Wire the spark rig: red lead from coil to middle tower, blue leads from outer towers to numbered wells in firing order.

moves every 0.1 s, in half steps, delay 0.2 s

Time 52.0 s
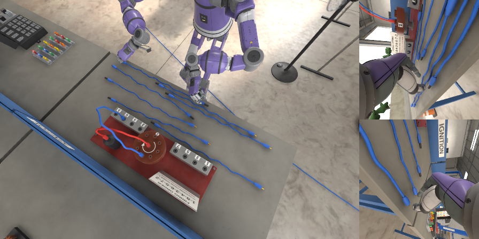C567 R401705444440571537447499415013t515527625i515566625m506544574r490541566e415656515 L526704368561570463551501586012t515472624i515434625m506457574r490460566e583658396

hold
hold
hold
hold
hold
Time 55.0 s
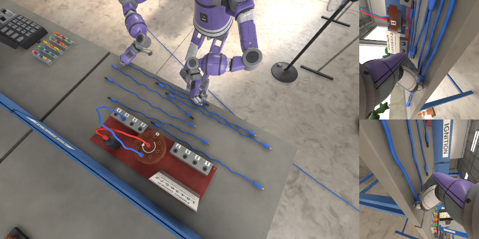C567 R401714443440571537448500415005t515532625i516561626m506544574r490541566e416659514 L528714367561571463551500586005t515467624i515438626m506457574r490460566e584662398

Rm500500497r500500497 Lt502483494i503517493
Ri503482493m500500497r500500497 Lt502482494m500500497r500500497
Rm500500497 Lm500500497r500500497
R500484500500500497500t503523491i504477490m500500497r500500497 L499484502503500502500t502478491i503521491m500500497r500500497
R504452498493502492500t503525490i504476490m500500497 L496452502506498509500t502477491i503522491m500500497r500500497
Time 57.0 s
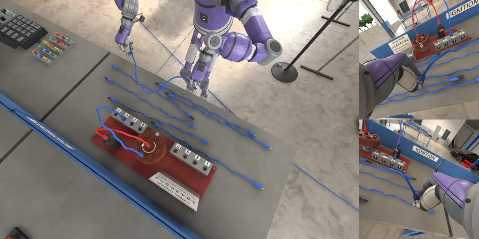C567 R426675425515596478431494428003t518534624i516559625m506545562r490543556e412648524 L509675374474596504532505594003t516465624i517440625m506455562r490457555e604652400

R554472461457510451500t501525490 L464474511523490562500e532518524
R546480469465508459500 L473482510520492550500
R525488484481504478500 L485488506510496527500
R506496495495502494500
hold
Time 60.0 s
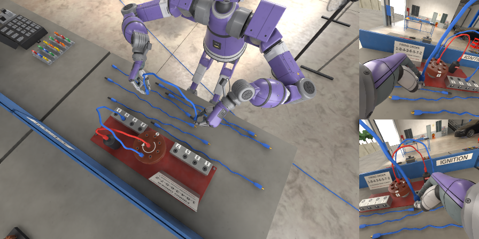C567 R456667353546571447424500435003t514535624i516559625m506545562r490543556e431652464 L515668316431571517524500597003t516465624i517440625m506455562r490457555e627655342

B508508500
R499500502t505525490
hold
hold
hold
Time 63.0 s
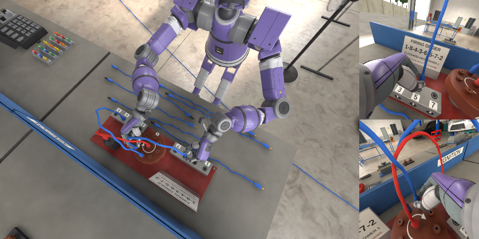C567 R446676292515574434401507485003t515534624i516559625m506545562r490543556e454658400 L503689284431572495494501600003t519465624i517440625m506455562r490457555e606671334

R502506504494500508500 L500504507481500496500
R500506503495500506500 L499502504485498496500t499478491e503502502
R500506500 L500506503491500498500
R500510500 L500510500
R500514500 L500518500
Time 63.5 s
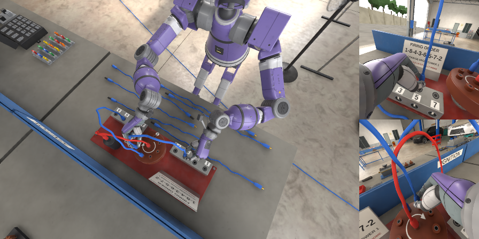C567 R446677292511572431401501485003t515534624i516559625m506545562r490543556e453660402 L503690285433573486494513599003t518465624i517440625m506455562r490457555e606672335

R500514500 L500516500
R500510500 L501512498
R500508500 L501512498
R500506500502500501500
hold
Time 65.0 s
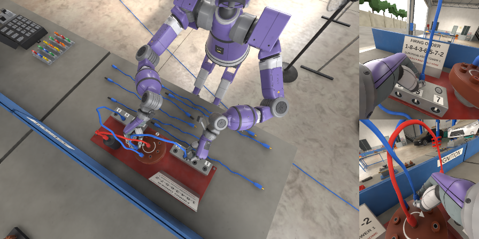C567 R446681293510571430401499485002t518535624i517559625m506545562r490543556e454663403 L503698285432572485494515599002t520464623i516440625m507455562r490457555e606676338

hold
hold
R500520497t500528487i504472486
R500512497t500510497i501490497
R500504497t500499500i500501500 Lt497467483
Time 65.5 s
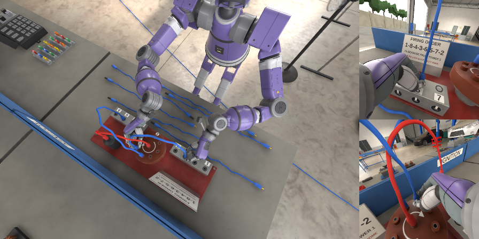C567 R446681293510571430401499485002t519535624i517559625m506545562r490543556e454663403 L503698285432572485494515599002t520464623i516440625m507455562r490457555e606676338

R500496497t500499500e496490499
R500488497501500498500t500499500i500501500e494486498
R498480496498500499500t500498500i500501500
R499478494i499502500
R498482496497500500500t500498499 Lt497467483i508537479
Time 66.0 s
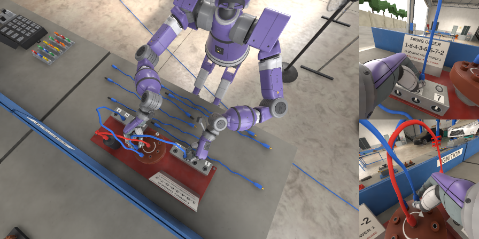C567 R446680293511572431401500485006t519532624i517562626m506545562r490543556e453661402 L503698285432572485494515599002t519464623i516440625m507455562r490457555e606676338

R498490496m500500501r500500501
Rt498498500m500499505r500499505
R500500497t497499501m500499504r500497506
Ri499500500m500499507r500497507
Rt498501501i500496500m500499508r500499506 Lt496467483
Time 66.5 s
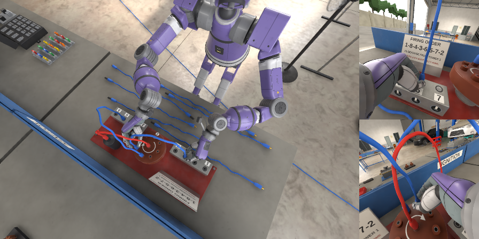C567 R446676293510571430401500485009t518530624i516564626m506544565r490542558e453660402 L503698285432572485494515599002t519464623i516440625m507455562r490457555e606676338

R501502496t499505500i500494500
Rt499506500i500494500
Rt500506500i501494500r500500501
R500504497t500503500i500498500
R501510496t501515495i503484494m500500499r500500499
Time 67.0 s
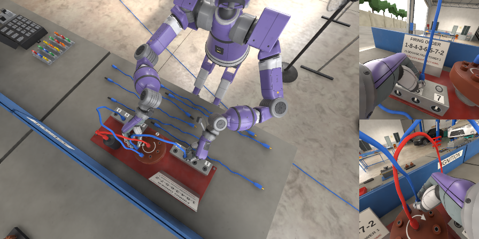C567 R446676292510571430401500485003t515533625i516559626m507543574r490540566e453660402 L503698285432572485494515599002t519464623i516440625m507455562r490457555e606676338

R504516495t503529486i506470484m500500497r500500497 Lt495467483
R505524496t505540477i508461475
R502532497t505539478i508462476m500500497r500500497
R501540498i508463477m500500497r500500497
R501546498i508462476m500500497 L501522498
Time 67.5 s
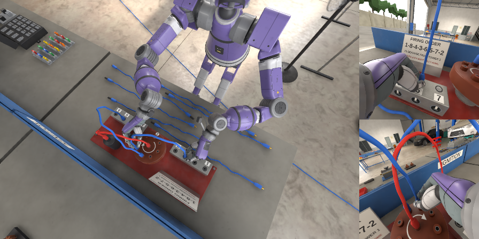C567 R446676292510570429401499485000t516536624i517556625m507543571r490540563e453661402 L503698285432572485494515599002t518464623i516440625m507455562r490457555e606676338

R500546497t504539479i508461476m500500497r500500497
R502542497 Lt494467483i507538478
R501542496507500498500m500500497r500501497
hold
Rm500500497r500501498
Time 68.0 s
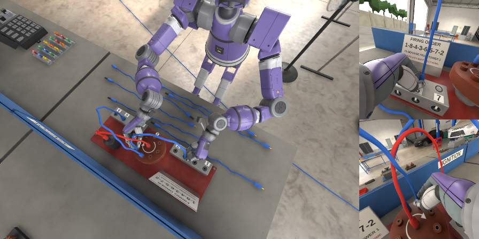C567 R446678292510569428401498485000t517537624i517558626m507543567r490540559e454662403 L503698285432572485494515599002t518464623i516440625m507455562r490457555e606676338

hold
R501538496t502530486i505468484m500501499r500501499 Lt497475489i505530485
R501528498t500511496i501488496m500500501r500500501 L501514498t497491497i501511496
R501514498504500498500t500499500i500501500 L500506500501500498500t500501500i500499500
R500502497500500500500 L500500500t500501500i501499500
R501492498t500499500i500502500 L500494500t499502500i500499500
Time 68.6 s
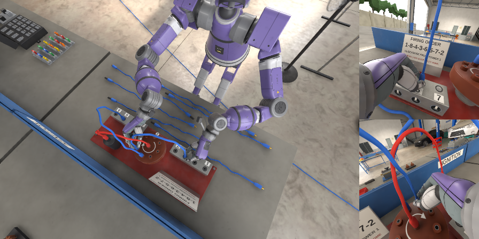C567 R446678292510569429401499485000t518536624i517558626m507544564r490542557e453662403 L503698285432572485494515599003t519464624i516439625m507455562r490457555e606676338

R500490500t500498500i500502500 Lt499502500i500499500
R500492503t500495500i499505500m500500502r500499501e492490504 L504494501499500502500t499503500i500497500
R495494526t499493500i499506499m500498503r500499504 L528492503t500503500e527486500
R492488554t498495500m500498504r500499506 L554488505t499503500m500501502r500501502e555476503
R490484587m500498504r500500506 L583482509t498503500i499500500m500502507r500501505e582464511
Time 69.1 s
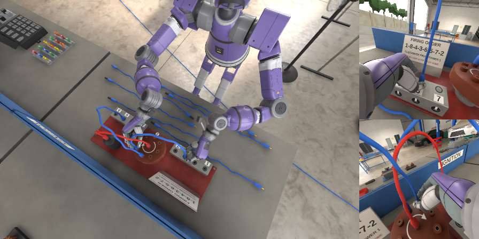C567 R446676293510569428401499485007t518531624i516563626m507543566r490541558e451661404 L504697285432572485494515599009t518468624i516435625m506455562r490457555e609675338

R495484606i499500500m499502505r500500504 L595484516i499500500m500502507r500501506
R516486616m499502504 L582484527t498502501m500501507r500501505
R539490619t499500500m500502503r500500501e466510582 L561488538m500500505r500501505
R554494615502498501500r500500501e473506572 L543492547500500497500m500499503r500501504
R553496607506496502500m500500501e480502557 L535494544499502492500t499500500m500500502r500501503
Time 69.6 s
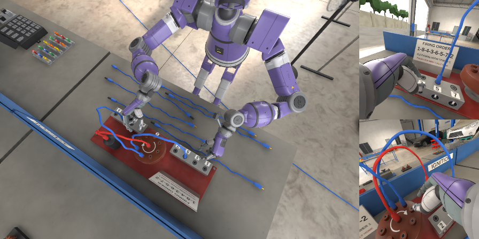C567 R447672317510569428401499485012t516528624i515566625m506543573r490540565e441664424 L524693289432572485494515599012t516472624i516434625m507457570r490459562e629666342

R542506594516494509500m500500501e481496546 L533500532499504482500m500500502
R526514579526488515500 L533502520498506473500r500500501
R501526558538482523500 L532506501495510459500
R482538541547478530500 L530512490494512448500
R468544526555474536500 L531514478491514438500
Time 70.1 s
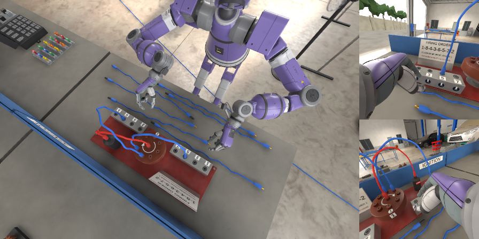C567 R457673341508578437403493479012t515528624i515566625m506543574r490540566e436662435 L533692298442580485499518598012t515473625i516434625m507457574r490460566e635660343

R461548519560472537500 L531518476492516434500
R458552516563470539500e494470485 L532520471491516431500
R460554517562470541500 L530522473491516431500
R460552517560470540500 L530522473490516433500
R460556517560470540500 L532524474490516430500e456498475
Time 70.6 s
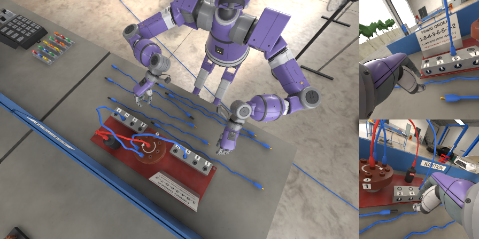C567 R448686349489598482415481450012t515528624i515566625m506543574r490540566e435655433 L543697292490598482522520595012t515473625i516434625m507457574r490460566e627658337

R460554517559472539500 L532522474490516430500
R461558519560472540500 L533524472490516430500
R461560519562470541500e509498472 L532526474491516431500
R464556518557472537500e508498473 L531526476491514436500
R476534512535482524500 L519516484493510460500
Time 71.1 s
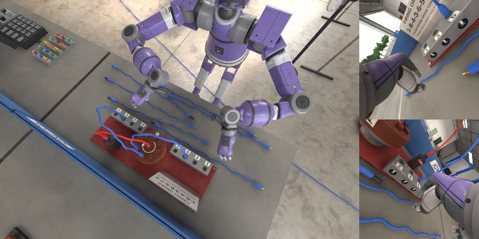C567 R437699356455585526438491422012t515528624i515566625m506543574r490540566e436654427 L553702284544585470545508589012t515473625i516434625m507457574r490460566e617659332

R491512506513494510500
hold
R502500501500500500500
hold
hold
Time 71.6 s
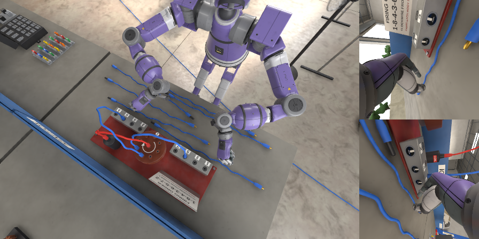C567 R432705358440571538447500415012t515528624i515566625m506543574r490540566e437654425 L557704281561570464551500586012t515473625i516434625m507457574r490460566e614660332

R500502500
R502502501 L499502502
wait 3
B497501500
B491506500
B481514501
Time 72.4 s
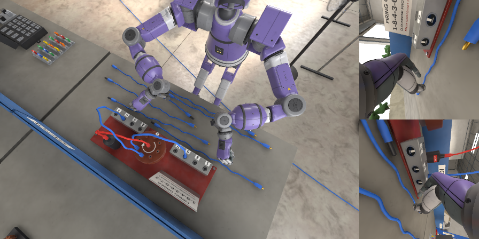C567 R432705358440571538447500415012t515528624i515566625m506543574r490540566e437654425 L557705281561571464551500586012t515473625i516434625m507457574r490460566e614660332

L506498502500500500500 B470522501
B462527501
B456532501
B453534502
B452535502
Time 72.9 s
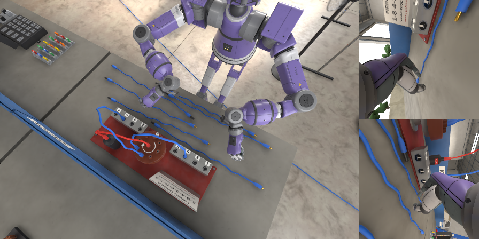C567 R450705365440571538447500415012t515528624i515566625m506543574r490540566e454654432 L575705289561570464550500586012t515473625i516434625m507457574r490460566e632660339

B453534501
B456532501
B463527501
L496502499 B471521501
B480514501
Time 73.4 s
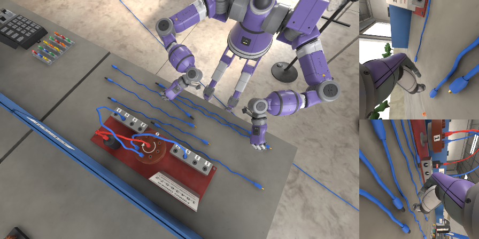C567 R477704376440571537448500415012t515528624i515566625m506543574r490540566e481654442 L603704300561571464550500587012t515473625i516434625m507457574r490460566e659660351

B491507500
hold
hold
hold
hold
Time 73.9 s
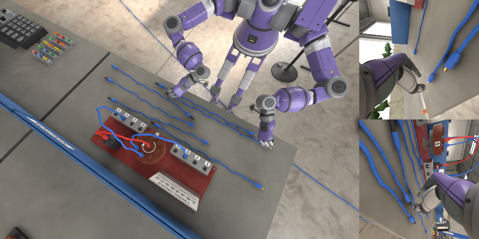C567 R482705378440571537448500415012t515528624i515566625m506543574r490540566e487654445 L608705302561570465550500587012t515473625i516434625m507457574r490460566e665660353

hold
hold
hold
R498516496 L500516497500502500500
R496530495 L501532496500504500500
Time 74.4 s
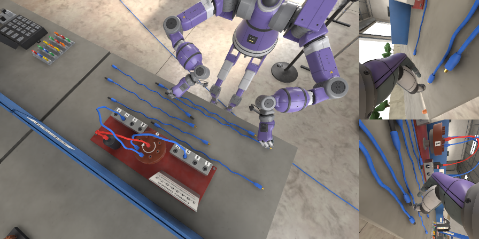C567 R482705378440571537448500415012t515528624i515566625m506543574r490540566e487654445 L608705302562570465550500587012t515473625i516434625m507457574r490460566e665660353

R498538496 L501538496500504500500
R500532497 L501532496
R500526500 L500524500500502500500
R498518499 L500518500
R500510500 L500510500
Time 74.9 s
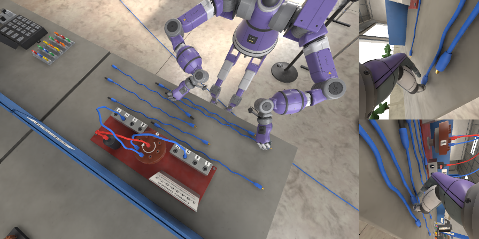C567 R482712377440571537448500415012t515528624i515566625m506543574r490540566e488658444 L608712301561570463552500585012t515473625i516434625m507457574r490460566e665663354

hold
hold
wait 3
R498498499 L501498498
hold
hold
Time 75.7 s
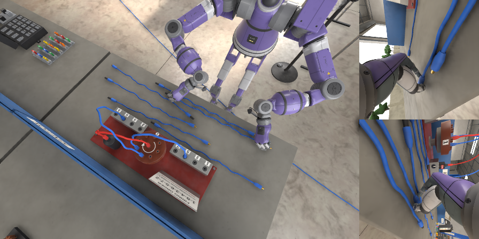C567 R482714377440571537448500415012t515528624i515566625m506543574r490540566e488658444 L608714301561570463552500585012t515473625i516434625m507457574r490460566e665663354

hold
R500502500t500504500i500496500 Lt500494500i500505500
R500504500 L498502499
Ri500496500 Li500505500
Rt500503500i500496500 Lt500495500i500505500
Rt500503500i501496500 Lt500499500i500502500
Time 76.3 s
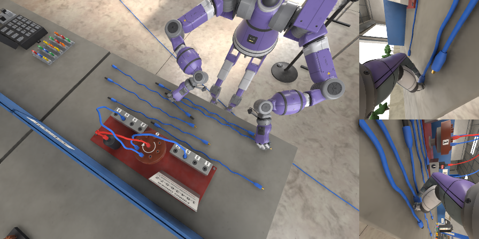C567 R482714377440571537448500415007t515531624i515562625m506543574r490540566e489659444 L608714301561570463552500585006t515468625i516438626m507457574r490460566e664663354

Rt500503500i501495500 Lt501492498i501507498m500500499r500500499
Rt500503499i500496499 Lt502485495i503514495m500500497r500500497
Rt501510497i501489496m500500497r500500497 Lt502481493i503518493
Rt502517494i503483493 Lm500500497r500500497
Rt502518494m500500497r500500497 Lt502481493i503519492m500500497r500500497
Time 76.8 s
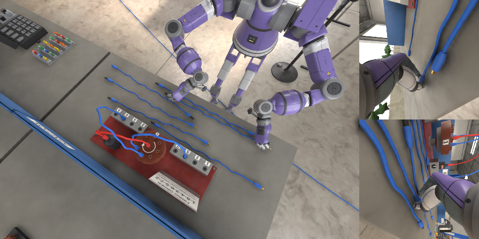C567 R482714377440571537448500415004t515532624i516560625m506543574r490540566e489659444 L608714301561570463552500585003t515466624i516440626m507457572r490460563e664663354

R500494500498500499500t502520492i503482492m500500497r500500497 L500494500502500501500t503478492i504522491m500500497
R504466498495500494500t503523491i504479491m500500497r500500497 L498466503504498508500t503475490i504525489m500500497r500500497
R505432496490502487500i504478490m500500497r500500497e483466512 L495434504505498516500t503474490i504525489m500500497
R508412496486504485500m500500497r500500497e481458516 L492414504507496520500m500500497r500499497
R508414496486504485500t506520492i495477489m500500497e484462515 L492414507508496519500t505475490m500500497
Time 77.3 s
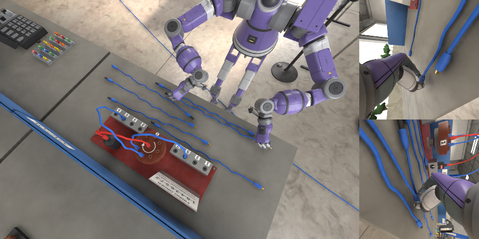C567 R483707377443575535447499415000t513536623i526558625m507544569r490540560e487655445 L608707301557575465552501586002t514465624i519441626m507457567r490460559e666661354

R509420494484504481500t508520492m500500497r500501497e485468516 L487418508510496523500
R513424492481504476500 L482422511511494528500m500499498r500499498
R518436493476506469500t507523491i504479490m500501497 L473436520515494536500e510476497
R523442492470508463500i504479491r500501499 L464442525517492545500e511478498
R527454490465508456500 L454454531521490553500
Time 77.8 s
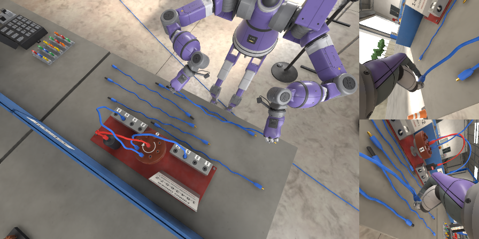C567 R486688375460589523444496417003t516534624i516559625m507544564r490541557e483648450 L603688305539589475547504588002t513465624i517441626m507456564r490458556e670653353

R530460490462510454500 L449462535523490557500t507475490m500499499r499499500
R531464488459510452500 L447464538524490558500
R533468490460510450500 L449466539524490558500
R532468491460510450500e493502552 L449468539525490561500
R533468490458510449500e495502554 L447470538525490561500
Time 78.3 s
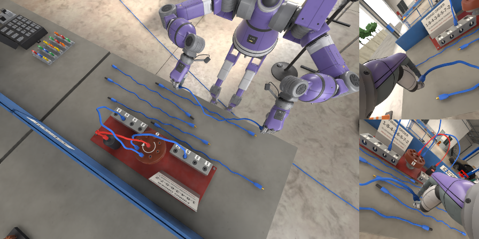C567 R496678371499600492435494424003t517534624i518559625m507545563r490542556e481648461 L589678315494600496537506593003t514465624i517441626m507455563r489457556e673653354

R533470490458510449500 L447470538525490561500
R534472491460510450500 L446472539525490561500
R534472491459510452500 L447472541523490560500
R532474491462508454500 L450476537521490556500e512524517
R519484494474506471500 L468484523515494536500
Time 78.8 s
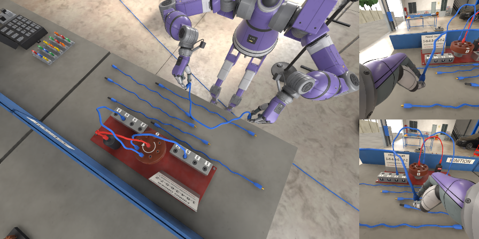C567 R506670367537582456426498433003t518534624i518559625m507545563r490542556e481650474 L573670326444582513526502597003t517466624i517441626m507455563r489457556e677658358

R508494496490502487500 L487494510506498515500
hold
hold
hold
hold
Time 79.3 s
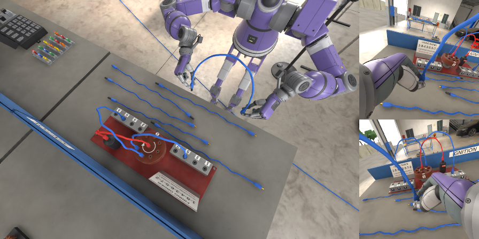C567 R509667365547570446424500434003t517534624i518559625m507545563r490542556e481652477 L569667329431570517523499597003t517466624i517441626m507455563r489457556e678659359

hold
Ri502478490r500501500
hold
B503497500
B508492500
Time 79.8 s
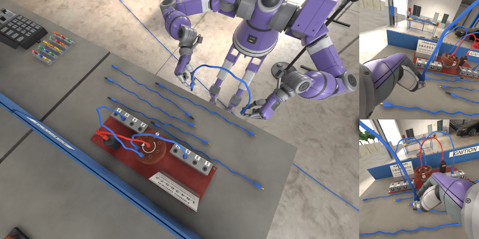C567 R509667365547570447424500434003t517534624i516559625m507545563r490543556e481652477 L569667329431570517523499597003t517466624i517441626m507455563r489457556e678659359

B514486500
B521480500
B526474500
B531469499
B535465499
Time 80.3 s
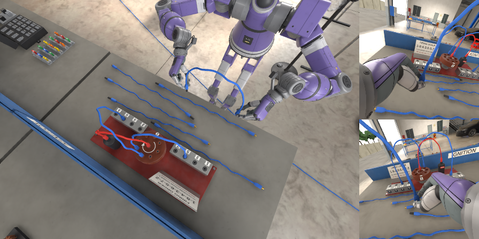C567 R498667363546571447424500434003t518534624i516559625m507545563r490543556e471652474 L558667326431570517523499597003t517466624i517441626m507455563r489457556e667659356

B537463499
Rt501523491 B538462500
B537463500
B536465500
B534466499
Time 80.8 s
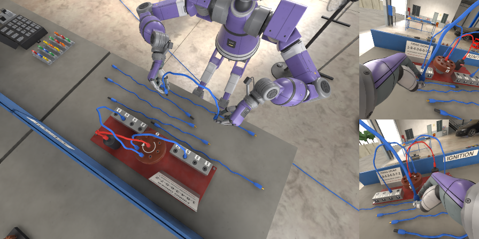C567 R472667356547570447424500435003t517534624i516559625m507545563r490543556e445652468 L532667320431571517523499597003t517466624i517441626m507455563r489457556e642659350

B530470499
B526474500
B520480500
B514487500
B507493500
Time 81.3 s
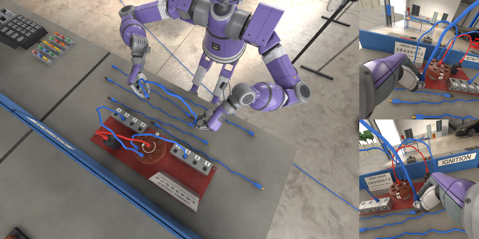C567 R452667352547570446424500435003t517534624i516559625m507545563r490543556e425652464 L512667315431571517524499597003t517466624i517441626m507455563r489457556e621659345

hold
R503498502
Lt502474490
hold
hold
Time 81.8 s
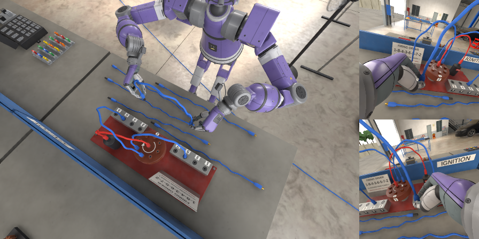C567 R450667351546570446424500435003t517534624i516559625m507545563r490543556e423651463 L510667315431570517524499597003t517466624i517441626m507455563r489457556e619659344

hold
L500500500
hold
hold
R492500504t501522491 L495502504500498500500
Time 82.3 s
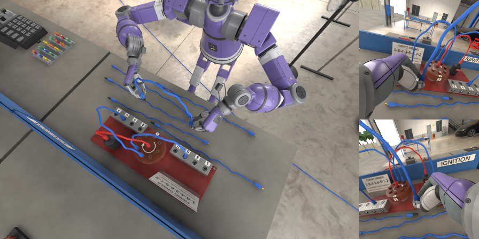C567 R450667351546570446424500435003t517534624i516559625m507545563r490543556e423651463 L510667315431570517524499597003t516465625i517440626m507455563r489457556e619660344

R459500525 L470510517500484500500
R424500545 L442520531498468499500
R411500553 L424520528497460500500
R420500547 L422518514497460500500
R449500532 L432514481497464500500
